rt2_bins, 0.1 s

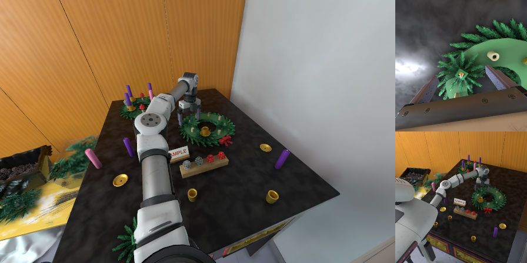R 884 -187 44, -3 6 -100, 31 -95 -6, 110. Base. Head -18 38. Camera 252 -27 472, 75 -25 -62, -31 -95 0

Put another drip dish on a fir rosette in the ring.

0 125 132 135 128 128 128 93 128 128 128 128 128
